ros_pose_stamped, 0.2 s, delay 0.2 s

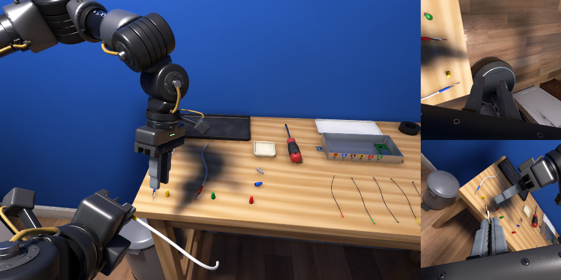R 540 196 186, 0 82 -57, 45 52 73, 5. L 549 327 128, -9 -38 -92, -29 -87 39, 22. Camera 721 -33 526, -12 78 -61, 99 13 -4
right_pose: {position: {x: 0.5399, y: 0.1960, z: 0.1858}, orientation: {x: -0.202, y: -0.864, z: -0.449, w: 0.107}}
right_gripper: {position: 0.0047}
left_pose: {position: {x: 0.5493, y: 0.3268, z: 0.1277}, orientation: {x: 0.968, y: -0.153, z: -0.013, w: 0.200}}
left_gripper: {position: 0.0220}

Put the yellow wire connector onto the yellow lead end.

right_pose: {position: {x: 0.5397, y: 0.1959, z: 0.1863}, orientation: {x: -0.454, y: -0.762, z: -0.396, w: 0.236}}
right_gripper: {position: 0.0000}
left_pose: {position: {x: 0.5336, y: 0.3816, z: 0.0744}, orientation: {x: 0.968, y: -0.249, z: 0.003, w: 0.021}}
